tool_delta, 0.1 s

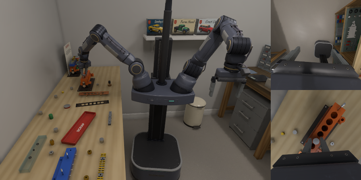R -453 565 1373, -17 97 17, 70 0 71, 29. L 417 375 672, 0 100 0, -100 0 7, 110. Base. Camera 697, 0 47 88, 100 -1 0

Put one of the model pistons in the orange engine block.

R503500494500502500500 L500500500500500500500 B500500500
